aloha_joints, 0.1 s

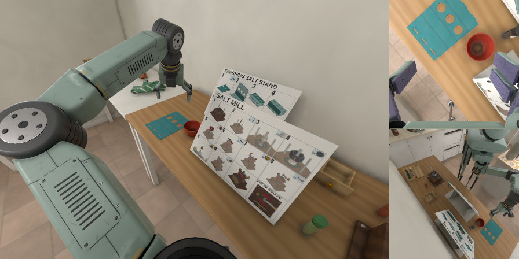R joints -58 113 74 89 81 92 -37, 801 93 239, 33 6 -94, 4 -100 -5, 111. Torso joints 615. Base. Camera 241 1 534, 76 0 -64, 1 -100 0
[-1.017, 1.967, 1.285, 1.559, 1.417, 1.604, -0.649, 0.92, 0.615, 0.000, 0.000, 0.000]

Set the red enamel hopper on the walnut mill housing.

[-0.954, 1.928, 1.345, 1.574, 1.452, 1.553, -0.720, 0.92, 0.615, 0.000, 0.000, 0.000]
